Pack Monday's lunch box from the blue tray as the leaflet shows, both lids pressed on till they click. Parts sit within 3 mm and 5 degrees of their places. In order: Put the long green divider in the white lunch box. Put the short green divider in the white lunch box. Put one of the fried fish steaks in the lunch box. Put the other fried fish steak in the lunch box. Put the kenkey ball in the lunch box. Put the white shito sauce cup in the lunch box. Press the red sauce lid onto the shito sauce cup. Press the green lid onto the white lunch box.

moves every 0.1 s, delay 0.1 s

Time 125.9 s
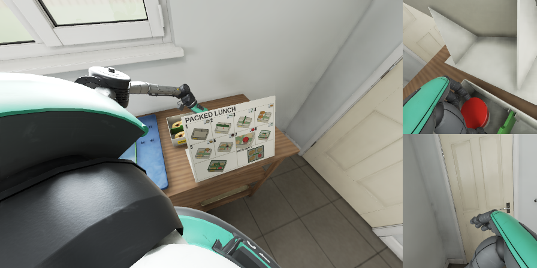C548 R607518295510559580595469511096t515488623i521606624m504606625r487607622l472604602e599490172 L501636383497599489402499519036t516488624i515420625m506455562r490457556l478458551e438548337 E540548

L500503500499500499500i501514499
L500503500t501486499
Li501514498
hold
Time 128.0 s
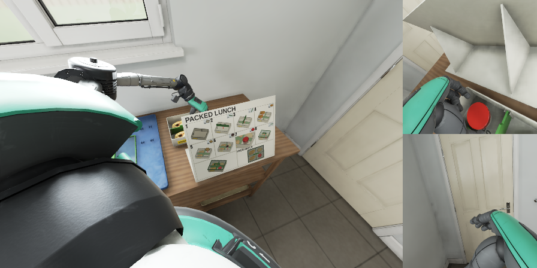C548 R607518295510559580595470511096t515488623i521606624m504606625r487607622l472604602e599490172 L497624381496600493404498529042t515493625i515414626m506456574r490459563l479461559e431542335 E540548

L473494487504519504500r500500502
L473494487504520505500
L473495487503519506500r500501501
L473496487503519506500r500501501
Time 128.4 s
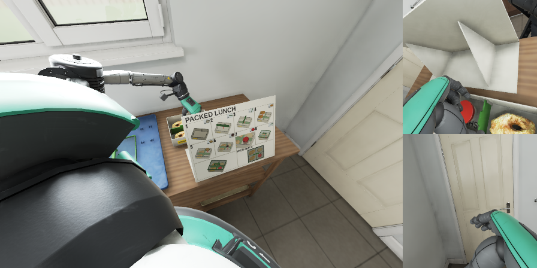C548 R607518295510559580595469511096t515488623i521606624m504606625r487607622l472604602e599490172 L486622377489599502416490553042t515493625i515414626m506456574r490459565l479461559e425539333 E540548

L473497487502519506500
L473497487502519507500
L473498487502518508500
L473499487502518508500
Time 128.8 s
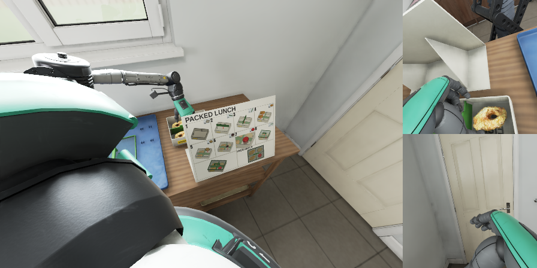C548 R607518295510559580595469511096t515488623i521606624m504606625r487607622l472604602e599490172 L475621372482598509434481573042t515493625i515414626m506456574r490460566l479461559e420538330 E540548

L473500487502519507500
L473500487502519507500
L473499487502518508500
L473499488501518508500
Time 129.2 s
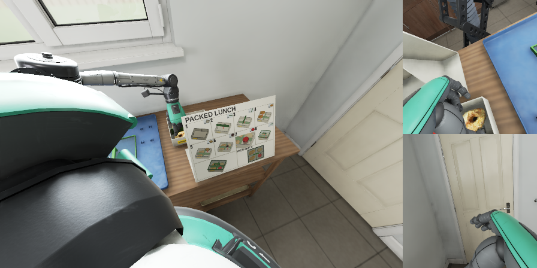C548 R607518295510559580595469511096t515488623i521606624m504606625r487607622l472604602e599490172 L463620367476595518457473586042t515493625i515414626m506456574r490460566l479461559e415537327 E540548

L472500488501518508500
L472500487500519507500
L471500486500519507500
L472500487499519507500
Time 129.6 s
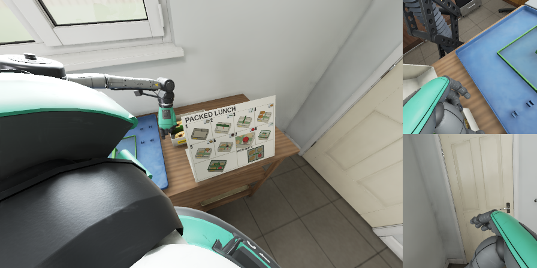C548 R607518295510559580595470511096t515488623i521606624m504606625r487607622l472604602e599490172 L452620362472592526484469594042t515493625i515414626m506456574r490460566l479461559e410536322 E540548

L472501487499518508500
L472500487498518507500
L471500487498518507500
L471500488498519507500
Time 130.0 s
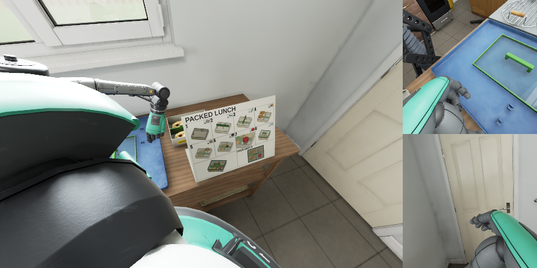C548 R607518295510559580595469511096t515488623i521606624m504606625r487607622l472604602e599490172 L441620357471590532511470595042t515493625i515414626m506456574r490460566l479461559e405535317 E540548

L472501488497519507500
L472501488496518507500
Re501500500 L472501488496518507500e488498484
L472501488496518507500
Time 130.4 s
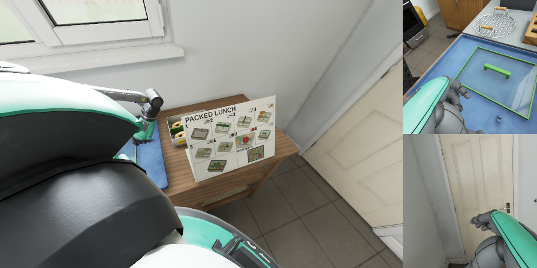C548 R607518295510559580595469511096t515488623i521606624m504606625r487607622l472604602e599490172 L429620353472589536538476589042t515493625i515414626m506456574r490460566l479461559e401533312 E540548

L473501488497519506500
L472501487496519506500
L471501488496519506500
L471502488496518506500
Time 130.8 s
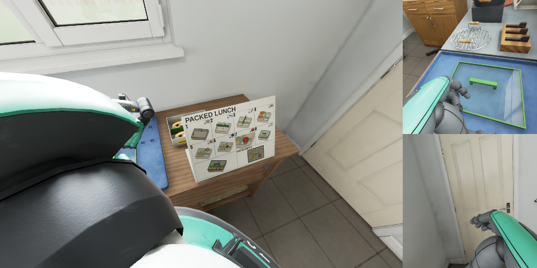C548 R607518295510559580595469511096t515488623i521606624m504606625r487607622l472604602e599490172 L419621349474589538560483579042t515493625i515414626m506456574r490460566l479461559e396531304 E540548

L471503488496518505500
L471504488496519504500e492490478
L471505488495519503500
L472506489495519503500
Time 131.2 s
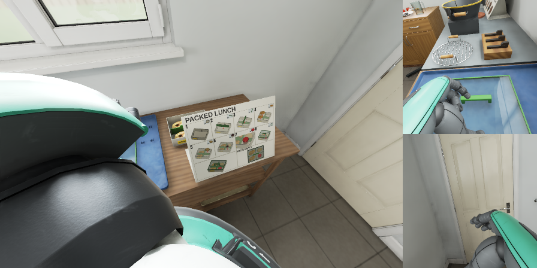C548 R607518295510559580595470511096t515488623i521606624m504606625r487607622l472604602e599490172 L406623343479590539581493558042t515493625i515414626m506456574r490460566l479461559e392527296 E540548

L473506489495517502500
L477505491495515502500
L482504493496512501500
L488503495497509501500
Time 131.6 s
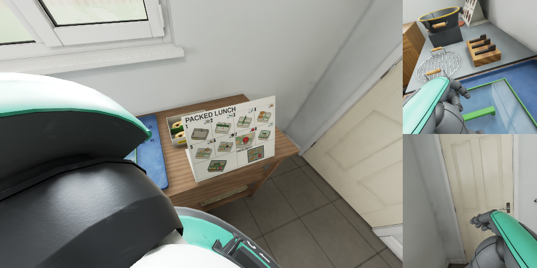C548 R607518295510559580595469511096t515488623i521606624m504606625r487607622l472604602e599490172 L397625339486592537592499538042t515493625i515414626m506456574r490460566l479461559e391521289 E540548

L493501497499505500500
L496500498500502500500
L498500500500501500500
hold
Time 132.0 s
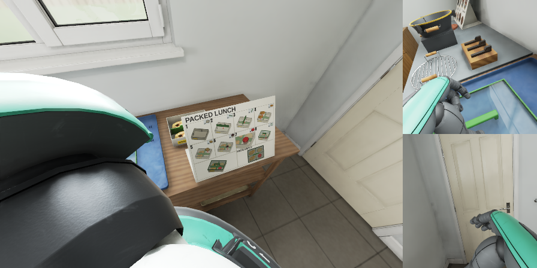C548 R607518295510559580595469511096t515488623i521606624m504606625r487607622l472604602e599490172 L394626338488592536595500532042t515493625i515414626m506456574r490460566l479461559e391518287 E540548

hold
hold
L501501500t500495500i500504500
L501502500t500490500i500509500
L501503500t500489500i500510500
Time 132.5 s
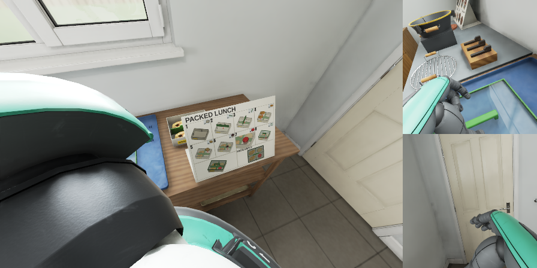C548 R607518295510559580595469511096t515488623i521606624m504606625r487607622l472604602e599490172 L394626338488593536595500532041t515492625i515415626m506456574r490460566l479461559e391518287 E540548

L501503500t500490500i500511500
L501504500499500500500t500491500i500506500
L500504500t500498500i500506500e500505502
L500506500t500497500e500506503
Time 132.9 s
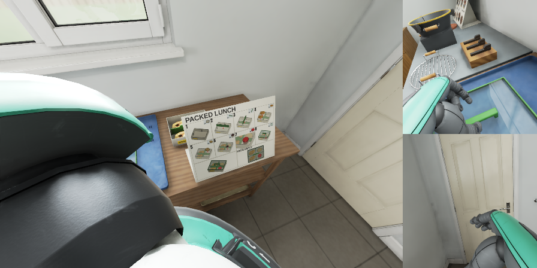C548 R607518295510559580595469511096t515488623i521606624m504606625r487607622l472604602e599490172 L394628338488593535595500531021t515478625i515427626m506456574r490460566l479461559e391519288 E540548

L500508501t500498499i500505499
L500512502t501492498i501509498m500500498r500500498l500500499
L500516502t500499500i500501500m500500501r499500500l500500501
L500517503i500498500m500500501l500500501
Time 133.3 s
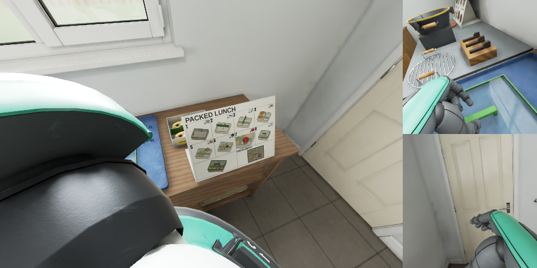C548 R607518295510559580595469511096t515488623i521606624m504606625r487607622l472604602e599490172 L394632339488593535595500532013t515473623i516435625m506456573r490460565l478461559e391521290 E540548

L499516503m500500501r500500501
L499510502
hold
hold
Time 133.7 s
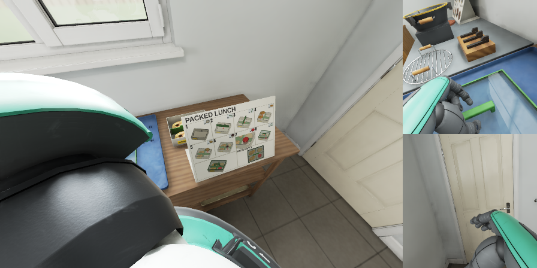C548 R607518295510559580595469511096t515488623i521606624m504606625r487607622l472604602e599490172 L394637340488593535595500532017t515476624i515431625m506456574r490460566l478461560e393524296 E540548

hold
Lt500494500i500503500
hold
Lt500494500i500503500
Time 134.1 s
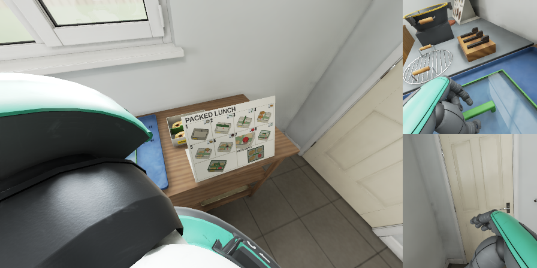C548 R607518295510559580595469511096t515488623i521606624m504606625r487607622l472604602e599490172 L394637340488593535595500532016t515475624i515432625m506456574r490460566l478461560e393524296 E540548

Lt500495500i500504500
Lt500496500
Lt500496500i500504500
Lt500495500i500504500
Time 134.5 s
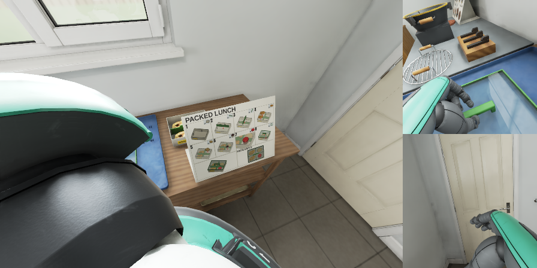C548 R607518295510559580595469511096t515488623i521606624m504606625r487607622l472604602e599490172 L394637340488593535595500532007t515468625i516436625m506457574r490460566l478461560e393524296 E540548

Lt500500499
Li500504500
Lt500495499i500503499
Lt501487497i502510497m500500498r500500498l501500498
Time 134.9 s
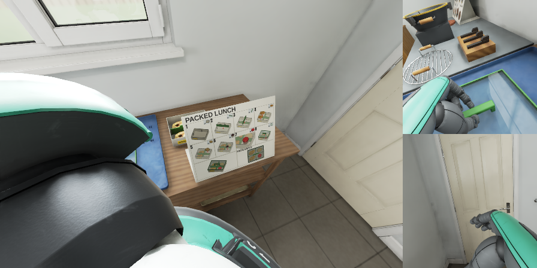C548 R607518295510559580595469511096t515488623i521606624m504606625r487607622l472604602e599490172 L394637340488593535595500532004t515467624i516439625m506457574r490460566l478461560e393524296 E540548

Lt502479493i503517493m500500497r500500497
L500495500t502478492i503519492m500500497l501500497
L500486500i503520492m500500497r500500497l501500497
L500476500m500500497r500500497e495490481
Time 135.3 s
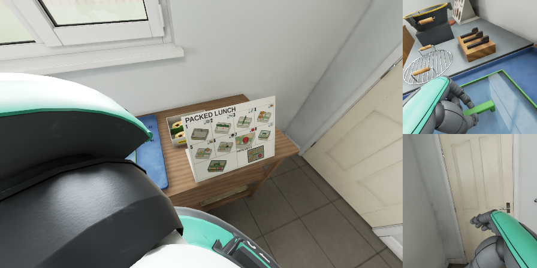C548 R607518295510559580595469511096t515488623i521606624m504606625r487607622l472604602e599490172 L394636340488593535595500531000t515464624i516440625m506456571r490460563l479461557e393524295 E540548

L500469499m500500497r500500497l500500498e494487475
L504467501500501500500m500500497r500500497l500500498e495486476
L510467504500505500500e498487481
L520472509501510501500m500500497r500499497l500499498e499491488
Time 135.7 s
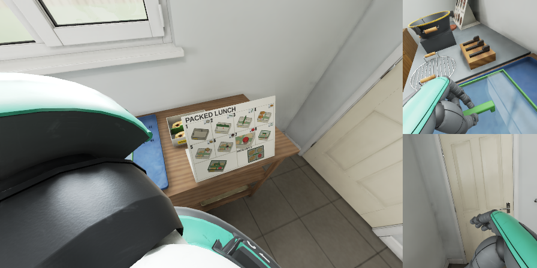C548 R607518295510559580595469511096t515488623i521606624m504606625r487607622l472604602e599490172 L395624340488593535595500531000t515463624i516440625m507456568r490460560l479461554e391519287 E540548

L529478513502515501500
L535485516502519501500m500500497l500499498
L537492518501520501500
L537497519501520500500m500499498r499499499l500499498
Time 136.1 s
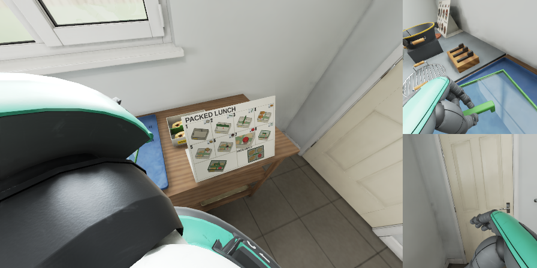C548 R607518295510559580595469511096t515488623i521606624m504606625r487607622l472604602e599490172 L405616344494592538599501513000t515463624i516440625m507456565r490459558l479459553e391516284 E540548

L537499519501520500500e503507515
L536500520502520500500e503508515
L536500520501520501500t503480492m500500499r500498499e503511515
L536500521501520501500e505509517
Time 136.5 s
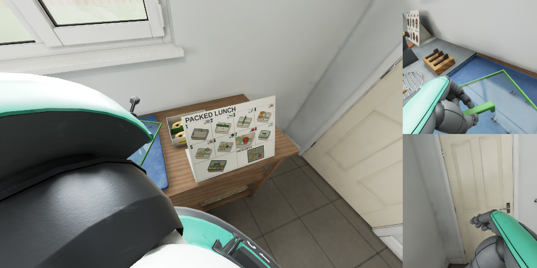C548 R607518295510559580595469511096t515488623i521606624m504606625r487607622l472604602e599490172 L422616353506592540598502482001t515463624i516440625m507455563r490459557l478459551e392519291 E540548

L537499522500520501500e505509517
L537499523500520500500
L537499523500520500500
L536500523500520500500
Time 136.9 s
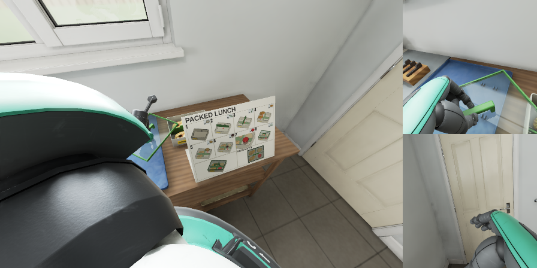C548 R607518295510559580595469511096t515488623i521606624m504606625r487607622l472604602e599490172 L437616362515592536589503455001t515463624i516440625m507455563r490457556l478459551e394523298 E540548

L537499524500519501500
L537499525500519501500
L538499525499520500500
L538499524499520500500
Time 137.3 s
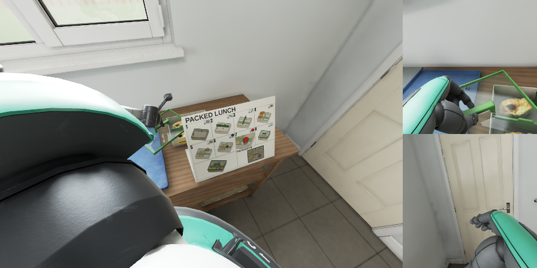C548 R607518295510559580595469511096t515488623i521606624m504606625r487607622l472604602e599490172 L451616370523592531576503435001t515463624i516440625m507455563r490457556l478459551e397526305 E540548

L539499524499520500500
L540499524499520500500
L540500524499520499500
L538501522499518499500
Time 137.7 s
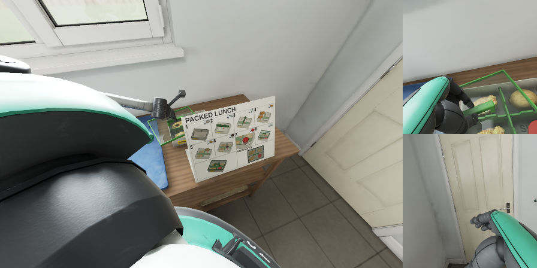C548 R607518295510559580595469511096t515488623i521606624m504606625r487607622l472604602e599490172 L469617381530593521552502415001t515463624i516440625m507455563r490457556l478459551e402530312 E540548

L534504519499515499500
L527505515499512500500
L519505510499509500500
L511503506499505500500
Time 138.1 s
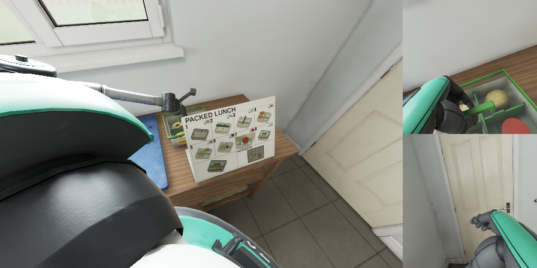C548 R607518295510559580595469511096t515488623i521606624m504606625r487607622l472604602e599490172 L482619388534593512534500406001t515463624i516440625m507455563r490457556l478459551e407535319 E540548

L505501503500502499500
L503500501500501499500
hold
hold
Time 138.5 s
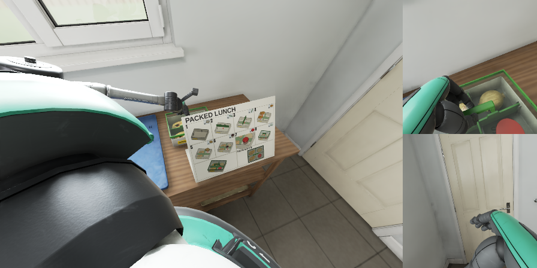C548 R607518295510559580595469511096t515488623i521606624m504606625r487607622l472604602e599490172 L484620389535593510531499405001t515463624i516440625m507455563r490457556l478459551e409536321 E540548

hold
L498501499501499500500
L497503497502498499500
L497506497
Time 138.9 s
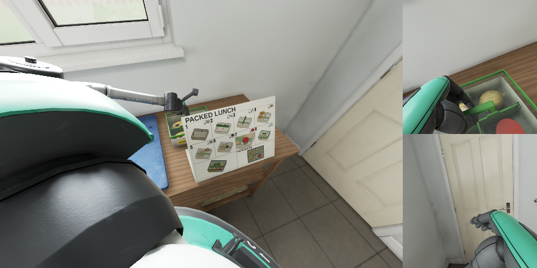C548 R607518295510559580595469511096t515488623i521606624m504606625r487607622l472604602e599490172 L484620389535593511531500405001t515463624i516440625m507455563r490457556l478459551e409537321 E540548

L499506499t504479492i504519493
L500507500
L500506500
L500507500
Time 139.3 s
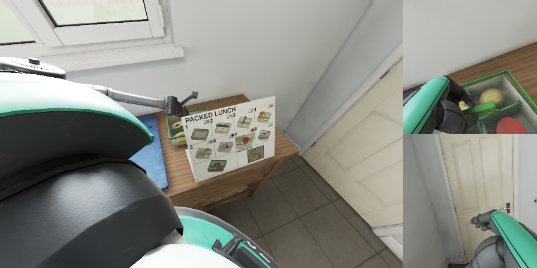C548 R607518295510559580595469511096t515488623i521606624m504606625r487607622l472604602e599490172 L484623388536592512532500405000t516462624i519440626m507455563r490457556l478459551e409537321 E540548

L500506500t503481492i500520491
L500506500500500501500
Li501519492
hold
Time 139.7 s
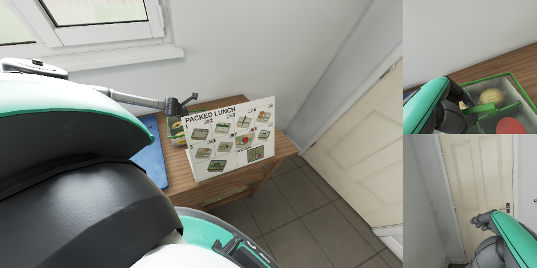C548 R607518295510559580595469511096t515488623i521606624m504606625r487607622l472604602e599490173 L484624389536592513532501405000t514462624i516440625m507455563r490457556l478459551e410538322 E540548

L498506499
hold
L499503500
L499499500
